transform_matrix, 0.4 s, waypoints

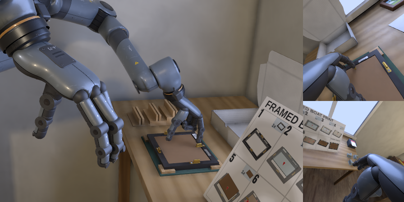R 528 -274 341, 0 0 -100, 100 0 0, 96, tips 17 -13 122, 29 106 123, 6 107 125, -18 107 121. L 511 371 59, -12 -13 -98, -70 -69 18, 57, tips 17 4 124, 28 -94 125, 6 -44 75, -13 -40 66. Base. Camera 790 -698 587, -32 88 -35, 93 36 5
right matrix: 0.000 1.000 0.001 0.528 1.000 0.000 -0.001 -0.274 -0.001 0.001 -1.000 0.341; gripper: 0.096; thumb: 0.017 -0.013 0.122; index: 0.029 0.106 0.123; middle: 0.006 0.107 0.125; ring: -0.018 0.107 0.121
left matrix: 0.705 -0.698 -0.121 0.511 -0.709 -0.694 -0.127 0.371 0.004 0.175 -0.984 0.059; gripper: 0.057; thumb: 0.017 0.004 0.124; index: 0.028 -0.094 0.125; middle: 0.006 -0.044 0.075; ring: -0.013 -0.040 0.066
base: 0.000 0.000 0.000

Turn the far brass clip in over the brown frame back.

right matrix: 0.000 1.000 0.000 0.529 1.000 0.000 0.000 -0.273 0.000 0.000 -1.000 0.341
left matrix: 0.706 -0.698 -0.121 0.513 -0.708 -0.694 -0.127 0.367 0.005 0.175 -0.985 0.045; gripper: 0.058; thumb: 0.017 0.005 0.123; index: 0.028 -0.096 0.125; ring: -0.013 -0.040 0.067
base: 0.000 0.000 0.002
